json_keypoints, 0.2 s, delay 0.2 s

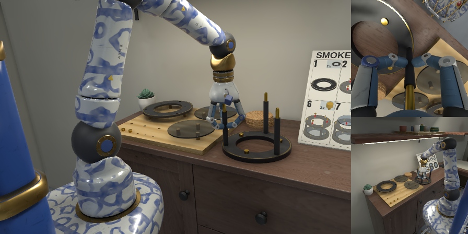R 437 -137 75, 0 1 -100, -7 100 1, 10, tips 0 -12 131, 11 7 132, -12 7 132. Base. Camera -363 -544 431, 76 56 -33, 57 -82 -9
{"arm": {"points": [436.6, -138.5, 194.5, 437.8, -152.4, 74.4, 435.6, -122.2, 74.7], "thumb": [0.0, -12.4, 131.3], "index": [11.1, 6.8, 132.2], "middle": [-12.1, 7.1, 132.1]}, "base": [0.0, 0.0, 0.000]}

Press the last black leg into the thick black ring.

{"arm": {"points": [436.1, -138.5, 193.9, 437.7, -154.8, 73.7, 435.2, -120.0, 74.0], "thumb": [0.0, -15.8, 131.7], "index": [13.6, 8.3, 132.8], "middle": [-14.1, 8.5, 132.8]}, "base": [0.0, 0.1, 0.000]}
